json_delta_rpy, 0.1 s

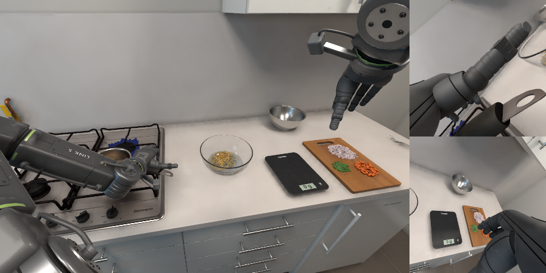R 537 24 400, 0 0 -100, 100 0 0, 81, tips 13 -10 103, 18 89 104, 3 90 105, -11 90 102, -24 88 86. L 412 469 124, 42 27 -87, -78 -38 -50, 32, tips 104 -22 26, 18 -59 98, 3 -74 103, -10 -73 100, -25 -54 89. Camera 125 53 569, 67 47 -57, 57 -82 0

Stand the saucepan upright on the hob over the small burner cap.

{"left": {"position": {"x": 5.3, "y": -10.5, "z": 12.3}, "rotation": {"roll": 0.0, "pitch": -0.1, "yaw": -2.0}, "grip": 0.45, "index": {"index_x": 0.0, "index_y": -2.2, "index_z": 1.9}, "middle": {"middle_x": -0.1, "middle_y": -1.7, "middle_z": 0.1}, "ring": {"ring_x": 0.0, "ring_y": -1.6, "ring_z": 0.5}, "little": {"little_x": -0.1, "little_y": -2.1, "little_z": 0.8}}}
